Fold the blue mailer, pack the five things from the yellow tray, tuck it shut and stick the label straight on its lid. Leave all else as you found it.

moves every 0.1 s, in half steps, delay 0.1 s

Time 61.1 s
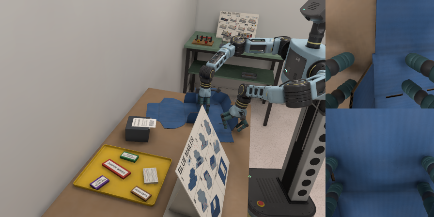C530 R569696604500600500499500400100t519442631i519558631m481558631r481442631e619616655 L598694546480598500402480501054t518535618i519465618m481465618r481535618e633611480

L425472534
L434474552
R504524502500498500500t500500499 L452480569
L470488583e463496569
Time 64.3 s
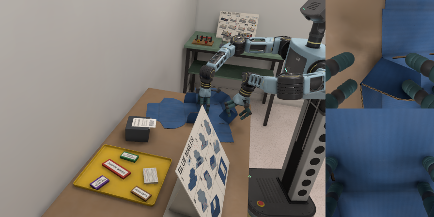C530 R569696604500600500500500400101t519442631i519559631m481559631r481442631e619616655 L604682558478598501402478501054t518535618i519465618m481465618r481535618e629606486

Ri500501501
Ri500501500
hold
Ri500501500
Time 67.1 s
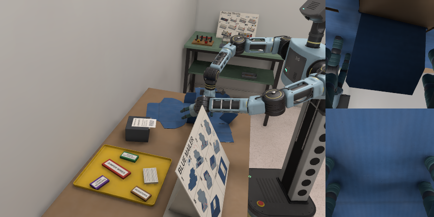C530 R574696599499600500499500400107t519438631i519561631m481561631r481439631e619615655 L552688570496564577402513484112t518566631i519434631m481434631r481566631e624633504

Rm500503499r500504501 L526480495514500500500
Rr500504501 L525464494523500499500
Rt500505502r500504502 L526456493529500498500
Ri500499501 L528454492537502498500t500498501
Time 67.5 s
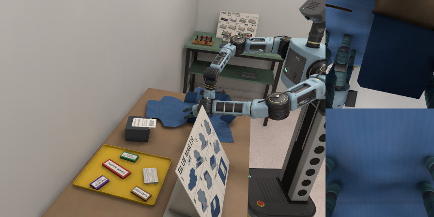C530 R574696599499600500499500400107t518438631i519562631m481561631r481439631e619615655 L556685570495558582402514484112t518568630i519434631m481434631r481566631e627634498

L531456489545502500500
L535460487550502501500t501496502e532538465
Rt500506502 L539464487556502502500t501495503e537544469
L542468485553504501500t501493503
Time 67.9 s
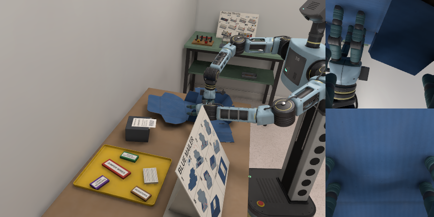C530 R574696599499600500500500400107t518438631i519562631m481561631r481439631e619615655 L560678569496537593402517489112t518571629i519434631m481434631r481566631e631638492

Ri500498501 L546472487545506500500t500491504
L550476489535506499500t500489504
Rt500506501 L554480492528508499500t501489505
L556486495521508499500t501489504
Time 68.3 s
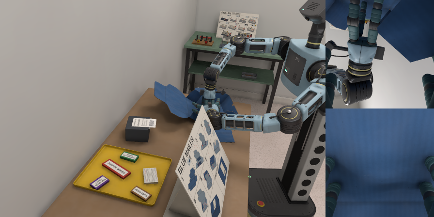C530 R574696599500600500500500400107t518438631i519562631m481562631r481439631e619616655 L567672567498515599402518495112t518569630i519434631m481434631r481566631e637644487

L557494497t501490504
Rm500501500 L559502500508504497500
Ri500497501 L558510501
L556514502t502494502
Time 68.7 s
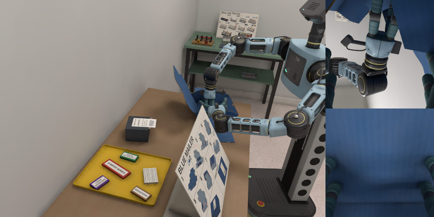C530 R574696599499600500500500400106t518439631i519562631m481562631r481439631e619616655 L575670566500508600402517499112t518564632i519434631m481434631r481566631e642646482

L549518502t502496501
Rr500504501 L537520502501502502500t502498500
Ri500497501 L525522503499502510500i500501500m500502500r500499500
L513520501499502513500t501501500i500505502m500505502r500495502
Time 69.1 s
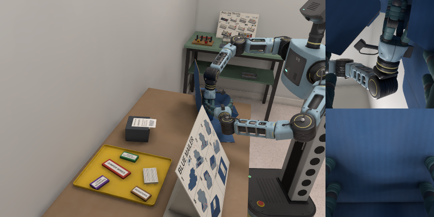C530 R574696599499600500500500400106t518439631i519562631m481561631r481439631e619616655 L583672566500507600401517499111t518561633i519434631m481434631r481566631e648647478

L503516501t501498500i500511503m500511503r500489503
L497512502t501494501i500515504m500515504r500485504
Ri500496501 L492510503500500500500t501492501i500516503m500515503r500484503
L492510503500500500500t501493501i500513502m500512502r500488502
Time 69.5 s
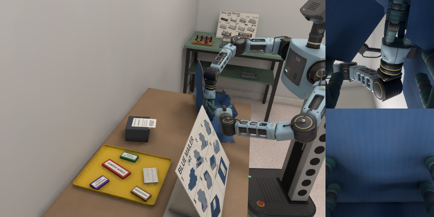C530 R574696599499600500500500400106t518439631i519562631m481562631r481439631e619616655 L584673566501507600401511500098t518558633i519444634m481445634r481555634e649647478

Rt501505502 L492512503499500503500t501494501i500510501m500508501r500491501
L494512502t501495500i500507500m500506500r500494500
L494512502499500503500t501495500i500505500m500504499
Rm500501500 L494512502500500504500i500504499m500504499r500497499
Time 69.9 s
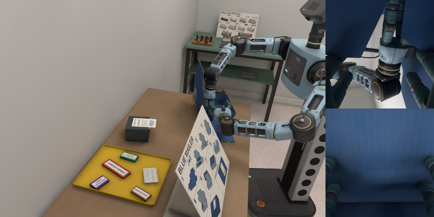C530 R574696599499600500500500400106t518439631i519561631m481561631r481439631e619616655 L583674566500507600400510500080t518552634i519455635m481456635r481544635e648648479

L492510503t501496500i500504499m500504499r500496499
L494510502500500504500t501496500i500504499m500504499r500496499
Ri500496502 L494512502t501495499i500504498m500504498r500496498
L494512502499500506500t501495498i500504498m500504498r500495498
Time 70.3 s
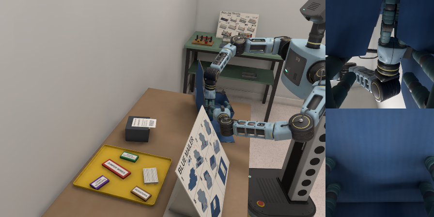C530 R574696599500600500500500400106t519439631i519561631m481561631r481439631e619616655 L582674566500507600400507500070t518547634i519461634m481461634r481539634e647648480

L494512502499500506500t501494498i500505498m500506498r500494498
L494512502499500506500t501491499i500508498m500509498r500491498
L494512502499500506500t501493499i500505498m500506498r500494498
Rm500500499 L495512503500500507500i500501499m500502499r500498498
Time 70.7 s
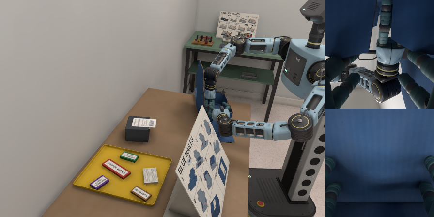C530 R574696599500600500500500400106t519439631i519561631m481561631r481439631e619616655 L581675566500507600400504500054t518539632i519469631m481468632r481532632e647648480

L496510505500500507500t500499500i500496500m500498499r500503499
L496510505t500502500i500494500m500495500r500505500
Rt501505501m500501500 L498510504499500503500t500503500i500492500m500494500r500506500
Lt501504500i500491500m500494500r500506500
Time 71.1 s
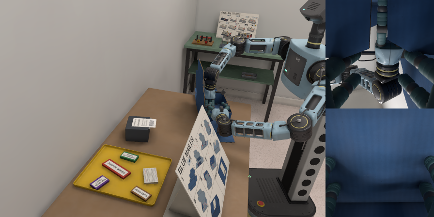C530 R574696599500600500500500400106t519439631i519561631m481561630r481439631e619616655 L580675567500507600400501500052t518538631i519469631m481467631r481533631e646649481

Li500492500m500495500r500506500
Rm500500501 Lt501503500i500492500m500496500
Ri500495501 Lm500496500r500503500
Lt501502500r500503500
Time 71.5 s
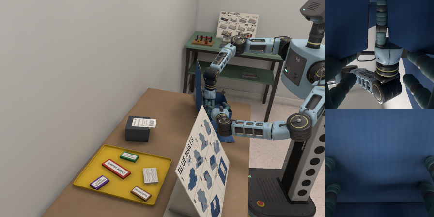C530 R574696599500600500500500400106t519439631i519561631m481561631r481439631e619616655 L580675567500507600400500500060t518540631i519465631m481461631r481539631e646649481

Rt500504502 L501512502i500494500
R504516500t500500502i500500501m500504500r500500501 Lt501502500
R504498500m500505500
R504474502t500507500i500491500m500494500r500509500
R506440506t500510499i500489500m500490500r500512500e503462515 Le501504502
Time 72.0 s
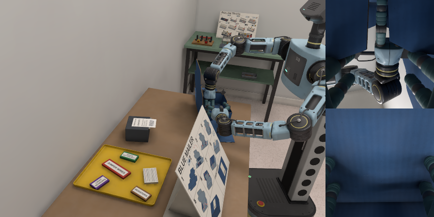C530 R575696598500600500500500400107t518438632i519561631m481561632r481438631e619616655 L580675567500507600400500500062t518541631i519463631m481459631r481541631e646649481

R508408509i500490499m500490499
R510390512t500509499i500490499m500491499r500510499
R512388516t500511496i500490495m500490500r500510495
R513392525497500499500t500511491i500489488m500489494r500511490
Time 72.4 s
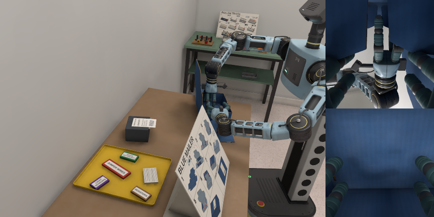C530 R575687599500600500500500400086t518448631i519551631m481553632r481449632e620609659 L580675567500507600400500500063t518541631i519462631m481459631r481541631e646649481

R514404541492500498500t500516484i500483482m500489489r500517483
R515434569480500499500t500515484i500485484m500484483r500515484e540478588
R514462593470500498500t500512487i500488488m500485484r500512487e555500612
R515484612461500499500t500504495i500496495m500488488r500504494e575514628
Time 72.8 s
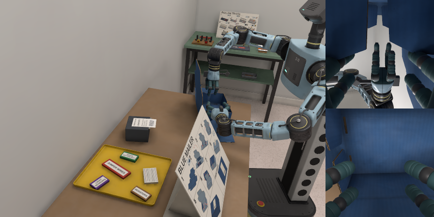C530 R577670603499600497500497400053t518465620i519534619m481540625r481465620e624603668 L580675567500507600400500500063t518541631i519462631m481459631r481541631e646649481

R515496619458500498500t500502497i500498497m500495495r500502497
R516500621458500498500t500502499i500498498m500497497r500502498
R513506620461500499500t500501500i500499500m500499500r500501500
R510514619464500499500t500503499i500496498m500495498r500505498
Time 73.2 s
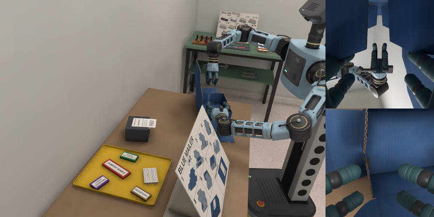C530 R580667622500597474500474403036t518474610i519526610m481527612r481473611e636606688 L580675567500507600400500500063t518542631i519462631m481459631r481541631e646649481

R505520618467500500500t500499500i500499500m500500499r500501500
R502526618469500501500t500502499i500497499m500497499r500503499e562526545
R501530613471500499500t500499500i500501500m500501500r500499500e552520533
R501546602476500499500m500500499
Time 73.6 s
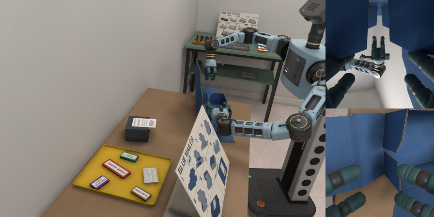C530 R581669641500590456500456410033t518475610i519524610m481525610r481476610e649612699 L580675567500507600400500500063t518542631i519462631m481459631r481541631e646649481

R502564584478500500500
R501584564484502501500
R501596547488502500500
R501594528
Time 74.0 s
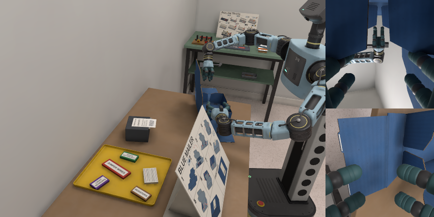C530 R581676654500584445500445416034t518475610i519525610m481525610r481475610e654615701 L580675567500507600400500500063t518542631i519462631m481459631r481541631e646649481

R500582512500500500500
R501568494504500500500
R501554480506500501500
R502536466
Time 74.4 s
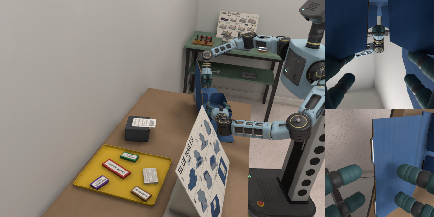C530 R581692658500582442500442418034t518475610i519525610m481525609r481475610e652620700 L580675567500507600400500500063t518542631i519462631m481459631r481541631e646649481

R501520457e487500491
R501506450
R501494450497500499500
R502472451481500500500
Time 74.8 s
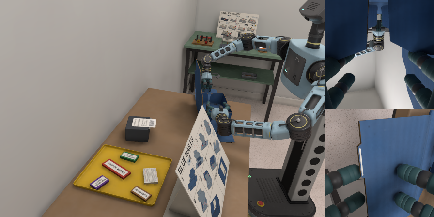C530 R581697653500583444500444417034t518475610i519525610m481525609r481475610e650621698 L580675567500507600400500500063t518542631i519462631m481459631r481541631e646649481

R501448457462500500500
R501426461448500500500
R500414462445500500500
R499410458451500501500
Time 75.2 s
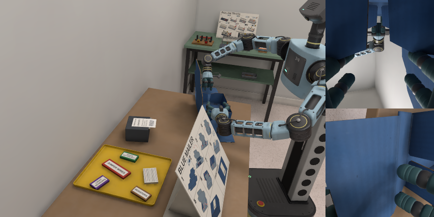C530 R581690645500573432500432427034t518475610i519525610m481525609r481475610e651622699 L580675567500507600400500500063t518542631i519462631m481459631r481541631e646649481

R499410451461500502500
R500416441469500501500e502488503
R500422429476500499500
R500432422476500499500r500500499
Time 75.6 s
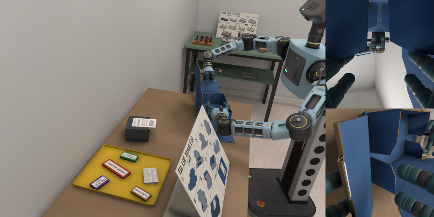C530 R581678639500557418500418443034t518475610i519525610m481525609r481475610e652622700 L580675567500507600400500500063t518542631i519462631m481459631r481541631e646649481

R500442415474500500500e489518490
R501454409474500500500t500501499e486532485
R502468404474500500500e485544481
R501484402479500501500e482550476
